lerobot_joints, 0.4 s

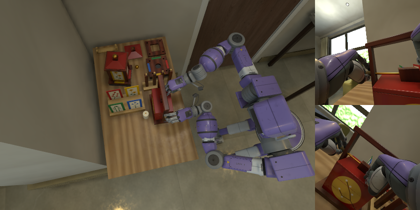R joints 130 96 -97 131 -131 41 -133, 501 -331 922, 38 3 -93, 92 10 38, 0, tips 21 44 80, 19 52 126, 6 44 75, -10 40 66. L joints 94 -14 -87 88 -34 -107 107, 540 -194 932, 84 -15 -52, -53 -43 -73, 3, tips 9 -39 123, 24 -59 127, 3 -56 126, -12 -49 122. Torso joints 305. Base. Camera 689 103 1997, -10 -33 -94, -98 21 3
{"right_j1.pos": 129.8, "right_j2.pos": 96.3, "right_j3.pos": -97.1, "right_j4.pos": 131.0, "right_j5.pos": -130.8, "right_j6.pos": 40.5, "right_j7.pos": -132.8, "right_grip.pos": 0, "right_thumb_x.pos": 21.2, "right_thumb_y.pos": 44.2, "right_thumb_z.pos": 80.2, "right_index_x.pos": 18.8, "right_index_y.pos": 52.4, "right_index_z.pos": 126.0, "right_middle_x.pos": 6.1, "right_middle_y.pos": 43.6, "right_middle_z.pos": 74.5, "right_ring_x.pos": -9.9, "right_ring_y.pos": 40.1, "right_ring_z.pos": 66.1, "left_j1.pos": 93.7, "left_j2.pos": -13.8, "left_j3.pos": -87.4, "left_j4.pos": 88.4, "left_j5.pos": -34.1, "left_j6.pos": -106.6, "left_j7.pos": 106.9, "left_grip.pos": 3, "left_thumb_x.pos": 9.0, "left_thumb_y.pos": -39.5, "left_thumb_z.pos": 122.9, "left_index_x.pos": 23.8, "left_index_y.pos": -59.4, "left_index_z.pos": 126.6, "left_middle_x.pos": 2.5, "left_middle_y.pos": -56.1, "left_middle_z.pos": 126.0, "left_ring_x.pos": -12.2, "left_ring_y.pos": -48.9, "left_ring_z.pos": 121.9, "t1.pos": 304.9, "forward.pos": 0.0, "left.pos": 0.0, "turn_left.pos": 0.0}

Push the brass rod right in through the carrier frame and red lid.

{"right_j1.pos": 128.5, "right_j2.pos": 95.3, "right_j3.pos": -98.9, "right_j4.pos": 130.1, "right_j5.pos": -131.5, "right_j6.pos": 40.1, "right_j7.pos": -132.2, "right_grip.pos": 0, "right_thumb_x.pos": 21.7, "right_thumb_y.pos": 44.5, "right_thumb_z.pos": 80.4, "right_index_x.pos": 20.7, "right_index_y.pos": 31.4, "right_index_z.pos": 116.7, "right_middle_x.pos": 6.1, "right_middle_y.pos": 43.9, "right_middle_z.pos": 73.9, "right_ring_x.pos": -9.9, "right_ring_y.pos": 40.1, "right_ring_z.pos": 66.0, "left_j1.pos": 93.7, "left_j2.pos": -13.7, "left_j3.pos": -86.9, "left_j4.pos": 88.2, "left_j5.pos": -34.2, "left_j6.pos": -106.3, "left_j7.pos": 106.8, "left_grip.pos": 0, "left_thumb_x.pos": 15.5, "left_thumb_y.pos": -55.9, "left_thumb_z.pos": 116.5, "left_index_x.pos": 20.7, "left_index_y.pos": -43.5, "left_index_z.pos": 120.5, "left_middle_x.pos": 4.0, "left_middle_y.pos": -48.4, "left_middle_z.pos": 122.7, "left_ring_x.pos": -12.2, "left_ring_y.pos": -47.9, "left_ring_z.pos": 121.9, "t1.pos": 304.3, "forward.pos": 0.0, "left.pos": 0.0, "turn_left.pos": 0.0}
